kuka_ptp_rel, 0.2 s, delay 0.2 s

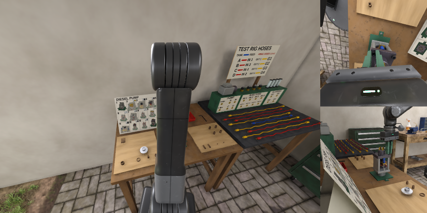R joints -7 22 103 0 55 -121, 449 -20 164, 0 0 -100, 79 61 0, 12. Torso joints 458. Base. Camera -80 12 700, 83 11 -55, 13 -99 0

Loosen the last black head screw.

PTP_REL {A1 0.02, A2 -0.01, A3 0.00, A4 -0.04, A5 0.07, A6 -6.39}
GRIP(26.8)
